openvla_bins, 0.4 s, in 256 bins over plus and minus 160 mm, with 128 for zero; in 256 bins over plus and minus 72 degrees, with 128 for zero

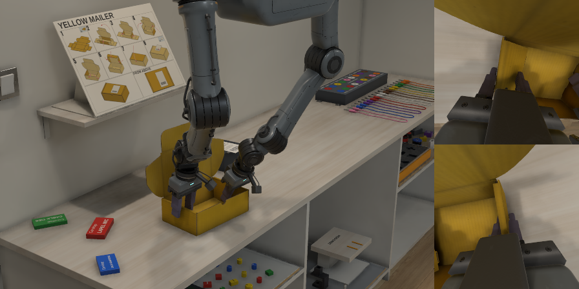R 33 172 2233, -34 71 62, 69 -26 68, 13. L -104 196 2073, -11 85 51, 69 -30 66, 43. Base. Camera 969, -1 -94 -35

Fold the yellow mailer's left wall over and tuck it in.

128 128 128 128 128 128 10 123 143 137 142 118 148 102 128 128 128
